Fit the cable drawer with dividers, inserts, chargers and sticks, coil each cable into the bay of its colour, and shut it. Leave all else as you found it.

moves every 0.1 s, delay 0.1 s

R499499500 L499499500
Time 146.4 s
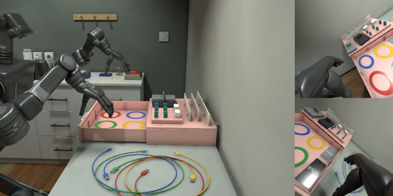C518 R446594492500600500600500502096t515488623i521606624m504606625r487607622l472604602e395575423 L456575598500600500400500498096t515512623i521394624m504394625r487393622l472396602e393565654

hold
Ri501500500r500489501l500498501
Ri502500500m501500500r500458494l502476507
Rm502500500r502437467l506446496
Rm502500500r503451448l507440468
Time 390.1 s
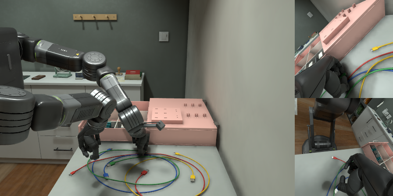C518 R449616442513598484436520574011t517528606i517566608m506543575r490540566l479539560e429545367 L494633482501600501474501403003t517468605i518443608m506457574r490460566l479461559e443550512

Li500501500
Lt501496500i501503498m500500499r500500499
Lt501492498i501507496m500500497r500500497l500500498
Lt501492497i501508495l501500497
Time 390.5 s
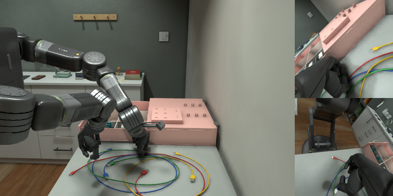C518 R449616442513598484436520574011t517528606i517566608m506543575r490540566l479539560e429545367 L494633482501600501474501403001t517467606i519445608m506457573r490460565l479461559e443550512

Lt501492497i502510495m500500497r500500497
L499503503t501491496i502511494m500500497r500500497l501499498
Lm500500497r500500497l500500498
Lt501490495i502512493m500500497r500500497l500500498
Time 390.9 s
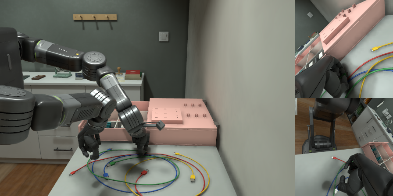C518 R449616442513598484436520574011t517528606i517566608m506543575r490540566l479539560e429545367 L494633481501600501474501403001t517466606i518444609m506457569r490460561l479460556e443550511

Lm500500497r500500497l500500498
hold
L499499503m500500497r499499498l500499498
L499494503
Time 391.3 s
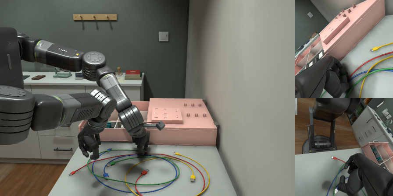C518 R449616442513598484436520574011t517528606i517566608m506543575r490540566l479539560e429545367 L494633481501600501474502403001t517466606i519444609m506457566r491460558l479460553e443550511

L499484502
R499499502 L499473501t501490495m500499498r500499499l500499499
R503500506501500500500 L499462501
R509501512503500502500 L499456501
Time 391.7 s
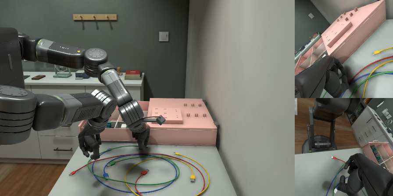C518 R450616442513598484436520574011t517528606i517566608m506543575r490540566l479539560e429545367 L494626482501600502474502403001t517466606i519444609m506456563r490459557l478459552e444547513

R519503522505501504500 L499455502498500501500m500499500r500498499
R528505529507501506500 L500459504496500502500
R532506534508500506500 L501469508491500503500
R531505534508500506500 L502479511487500504500
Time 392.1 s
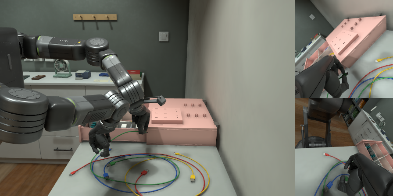C518 R458618451507599492435511576011t517528606i517566608m506543575r490540566l479539560e432549375 L494610483499600498474498403001t517466606i519445609m506455563r490457556l478459551e445536519

R524504528507500505500 L501489511486500504500
R516503519505500503500 L501495508488500503500
R508501509
L499499501
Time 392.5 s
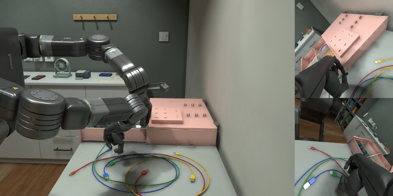C518 R467620462500600500435500576011t517528606i517566608m506543575r490540566l479539560e436554390 L495606486495598481475480405001t517466606i519445609m506455563r490457556l478459551e445533531

hold
R499499499500501500500 L499499499500500500500
hold
R499499500
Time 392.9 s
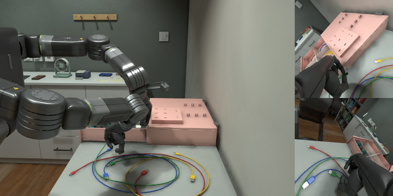C518 R467620461500600500435500576011t517528606i517566608m506543575r490540566l479539560e436554390 L495606486495598481475480405001t517466606i519445609m506455563r490457556l478459551e445533531

hold
hold
R499499499
hold
R499499499
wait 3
R502503502500502500500
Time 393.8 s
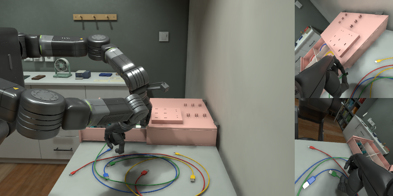C518 R467620461500600500435500576011t517528606i517566608m506543575r490540566l479539560e436554390 L495606486494598481475480405001t517466606i519445609m506455563r490457556l478459551e445533531

R506508504501506500500
R510516506501509500500
R512521507501511501500
R510524507501509500500
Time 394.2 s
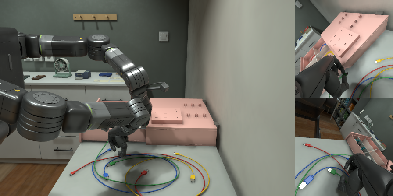C518 R471626463500600501444499583011t517528606i517566608m506543575r490540566l479539560e435557393 L495606486495598481475480405001t517466606i519445609m506455563r490457556l478459551e445533531

R506522504501506500500
R502516502
R500510500
R498504499500499499500
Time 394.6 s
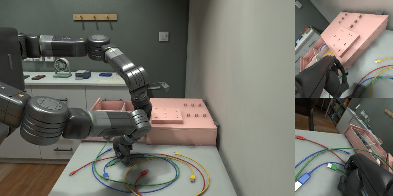C518 R473633464499600502448498586011t517528606i517566608m506543575r490540566l479539560e434561396 L495606486494598481475480405001t517466606i519445609m506455563r490457556l478459551e445533531

R495501497500498500500
R491500495499495500500
R488500493500493500500
R487500492500492500500
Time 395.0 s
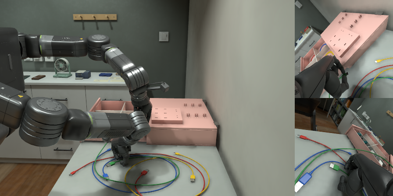C518 R470633463499600502443498582011t517528606i517566608m506543575r490540566l479539560e434561395 L495606486494598481475480405001t517466606i519445609m506455563r490457556l478459551e445533531

R487500491500492500500
R488499492500492500500
R489499492500493500500
R492500494499494500500
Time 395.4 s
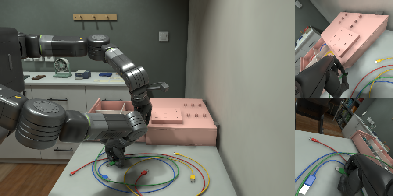C518 R466633460499600502435498576011t517528606i517566608m506543575r490540566l479539560e433561392 L495606486494598481475480405001t517466606i519445609m506455563r490457556l478459551e445533531

R494500496499496500500
hold
R498501499
hold
hold
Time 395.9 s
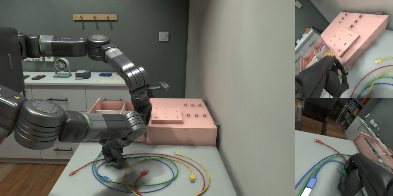C518 R465633459499600502433498574011t517528606i517566607m506543575r490540566l479539560e433561391 L495606486495598481475480405001t517466606i519445609m506455563r490457556l478459551e445533531

Rt500503500i500498500 L499499499
Rt500505500i500495500
hold
hold
Ri501495500 L499499500
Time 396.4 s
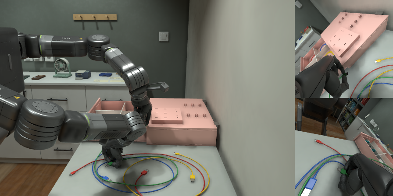C518 R465633459499600502433498574006t517532606i518563608m506543575r490540566l479539560e433561392 L495606486495598481475480405001t517466606i519445609m506455563r490457556l478459551e445533531

Rt500501500
R500500499500500499500t500498500i500499500
Rt501506497i501493497m500500498r500500499l500500498
Rt502514493i503487493m500500497r500500497
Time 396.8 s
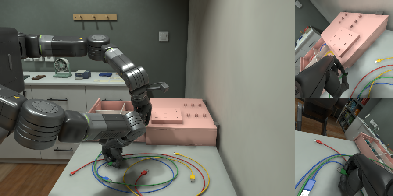C518 R465633459499600502432498574005t517532606i518561608m506543574r490540566l479539560e433561391 L495606486494598481475480405001t517466606i519445609m506455563r490457556l478459551e445533531

Rt502518490i503483490m500500497l501500497
Rm500500497r500500497
Ri501483490m500500497r500500497l501501497
Rm500500497r500500497
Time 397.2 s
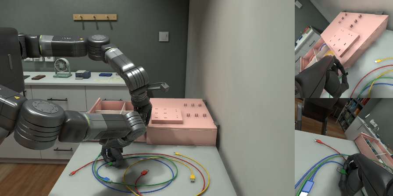C518 R465633459499600502433498574003t518534606i521560608m506544570r490540562l479539557e433561391 L495606486494598481475480405001t517466606i519445609m506455563r490457556l478459551e445533531

Rt502517490m500500497r500500497l500500498
Rt502518490m500500497r500500497l500500498
hold
R500496500i504482489m500500497r500501498l500501498
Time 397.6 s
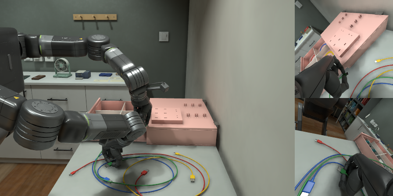C518 R465633459499600502432498574003t517534606i518560608m506544566r490540559l479540554e433561391 L495606486495598481475480405001t517466606i519445609m506455563r490457556l478459551e445533531

R500489500
R499478499500498499500 L498498500499499500500
R499467497499494499500m500501498r499501499l500501499 L497497500499497500500
R498463493497488497500 L495495501498493500500
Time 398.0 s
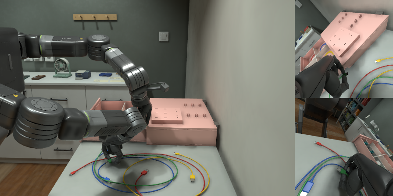C518 R465628459500600502431499572003t517534606i518560608m506544564r490541557l479541552e434559390 L495606486495598480476479405001t517466606i519445609m506455563r490457556l478459551e445533531

R498465489496481496500 L492494502497489500500
R497469484496475494500r500501499 L490493503496485500500
R497472482496471493500 L489493504496484501500
R496474481496470492500 L489492503496483501500
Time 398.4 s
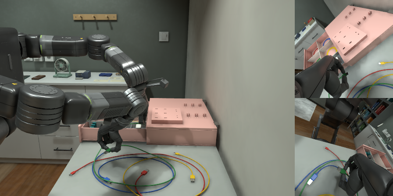C518 R464614453508600497412508546004t517534606i518560608m506545562r490542556l478542551e437548388 L492604486499597474494474404001t517466606i519445609m506455563r490457556l478459551e444533535

R496474480496470492500 L489492503496483500500
R497473480497470492500 L488491502496482499500
R499473481498470492500 L487488502496483499500
R501473482500469492500 L485484501496483500500
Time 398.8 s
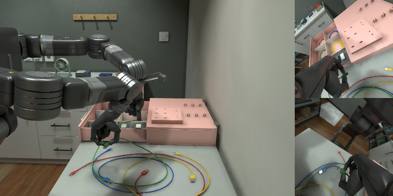C518 R464605446519598499403519512004t517534606i518560608m506545562r490542556l478542551e437542386 L488601487505595470514470406001t517466606i519445609m506455563r490457556l478459551e443533538

R505472483500469493500 L484478501497483499500
R508472485501468494500 L483474500497482499500
R510472487501469496500 L482471498498482499500
R511471486502469496500 L481470498498482500500e497485508
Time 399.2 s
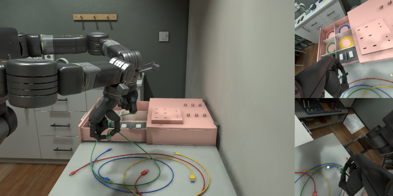C518 R467594440527596510409528471004t517534606i518560608m506545562r490543556l478542551e437534382 L482592487514594468535465413001t517466606i519445609m506455563r490457556l478459551e442530543

R512470486502469496500e497477491 L481469498498482499500e495477508
R511471486503468496500e495469490 L481470498498482499500e495476508
R512471486503468496500e493471489 L481469498498482499500e495481510
R512471486503468496500e492478488 L480470498498483499500
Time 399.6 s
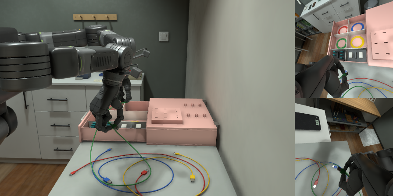C518 R471583435524594524431534436004t517534606i518560608m506545562r490543556l478542551e436524378 L476581487523593470555462425001t517466606i519445609m506455563r490457556l478459551e441522546

R512471485503469497500 L481469498498482499500e494480507
R511471487504469498500 L481469498498482499500e493476506
R511471487504470498500 L481469498498483499500e492477507
R507467489504473497500e489481486 L480465496498486499500
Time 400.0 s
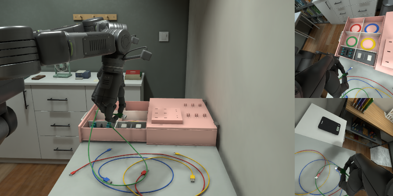C518 R476572430515592538464540416004t517534606i518560608m506545562r490543556l478542551e432517373 L469569486531591474571459442001t517466606i519445609m506455563r490457556l478459551e438515549

R501462493504479497500e487473488 L480461494498489500500
R492458498504485496500e486472489 L480456492497492501500
R485453503504491496500 L480450490496496501500e491471497
R480450505505495495500e484473490 L479447488496498502500e489465494
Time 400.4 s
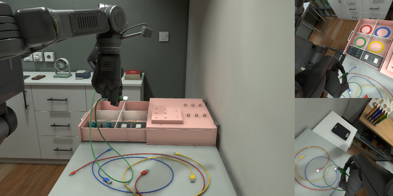C518 R476557428508589545490546412004t517534606i518560608m506545562r490543556l478542551e428508368 L461553484535591476578458454001t517466606i519445609m506455563r490457556l478459551e435506551

R479449505505496495500e482470492 L479446487496499502500e489468492
R479449505505497495500e482472494 L479446487496499503500e489472492
R479450506504497496500e484476496 L479447488496499502500e485468491
R479450506504497496500e481472497 L480448488496499502500e484468490
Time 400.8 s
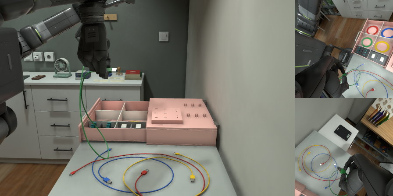C518 R468537430511585552498552415004t517534606i518560608m506545562r490543556l478542551e421497364 L453532479532590471580458458001t517466606i519445609m506455563r490457556l478459551e431494548

R480452505504497496500e481473498 L481450489496499502500e487473490
R483460504504498497500e485481498 L483458490496499502500e491482491
R488471503503498498500e491489499 L488469493
R493483503502499499500 L493483496
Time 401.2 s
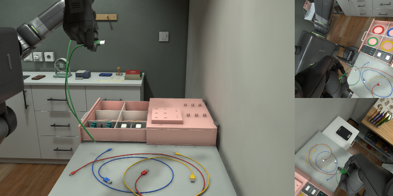C518 R461519432514581556503556418004t517534606i518560608m506545562r490543556l478542551e414488364 L446514474531589467582457461001t517466606i519445609m506455563r490457556l478459551e425483545

L497491498499500501500
R499498501
hold
hold
